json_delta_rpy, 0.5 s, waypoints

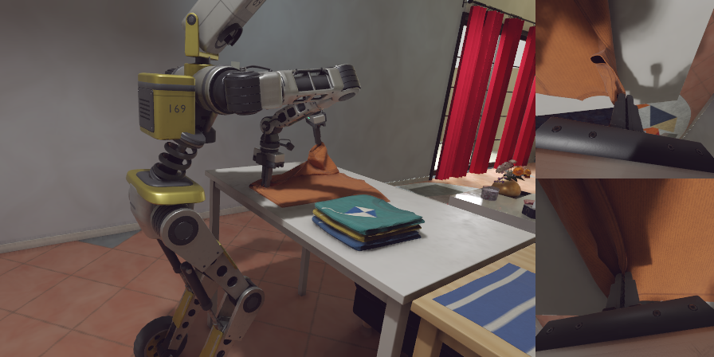R 286 -3 780, 0 5 -100, 14 -99 -5, 3. L 607 92 903, 31 0 -95, 36 93 11, 2. Base. Camera -388 -944 1130, 56 78 -28, 82 -57 6

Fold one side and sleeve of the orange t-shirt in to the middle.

{"right": {"position": {"x": -6.5, "y": 9.3, "z": 21.8}, "grip": 0.05}, "left": {"position": {"x": 0.0, "y": 0.0, "z": 0.1}, "rotation": {"roll": 0.0, "pitch": 0.0, "yaw": 0.1}, "grip": 0.00}, "base": {"forward": 0.1, "left": 0.0, "turn_left": 0.0}}
